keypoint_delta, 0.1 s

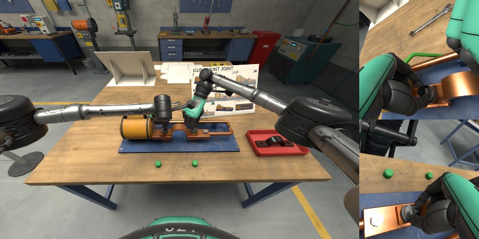R 69 415 377, 0 100 -1, -59 0 -81, 5, tips 15 33 125, 16 63 126, 7 44 74, -10 40 66, -21 38 59. L -72 417 374, 0 100 0, 35 0 -94, 5, tips 15 -33 125, 15 -62 126, 7 -44 74, -10 -40 66, -21 -39 59. Base. Head 0 42. Camera 521, 0 70 71, 100 0 0

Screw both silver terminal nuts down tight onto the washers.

R500502498504499491496499514t502513495i502485495m500500497r500500497l500500498 L498500500491501502514501495t501488495i502512495m500500498r500500498l501500498 B500500500
